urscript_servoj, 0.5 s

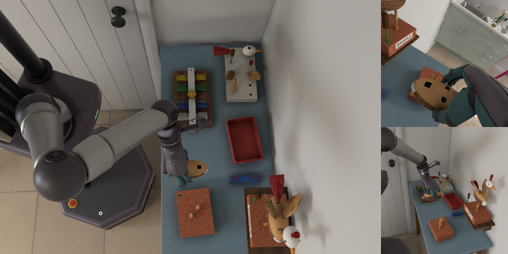R joints 35 50 66 121 87 -78 -27, 479 19 1045, 17 6 -98, 36 -93 0, 50, tips 15 14 124, 24 79 126, 7 79 125, -10 43 56, -22 42 51. Torso joints 814. Base. Camera 569 -197 2178, -10 29 -95, 95 32 0
servoj([0.6096, 0.8658, 1.1537, 2.1108, 1.5265, -1.3665, -0.4685])
rq_move(122)
set_thumb([0.015, 0.014, 0.124])
set_index([0.024, 0.079, 0.126])
set_middle([0.007, 0.079, 0.125])
set_ring([-0.010, 0.043, 0.056])
set_little([-0.022, 0.042, 0.051])
set_torso([0.814])
set_base([0.000, 0.000, 0.0000])

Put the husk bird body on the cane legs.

servoj([0.5404, 0.9252, 1.0833, 1.9024, 1.7184, -1.5275, -0.2865])
rq_move(162)
set_thumb([0.018, 0.044, 0.118])
set_index([0.023, 0.063, 0.123])
set_middle([0.006, 0.063, 0.121])
set_ring([-0.011, 0.043, 0.055])
set_little([-0.021, 0.041, 0.051])
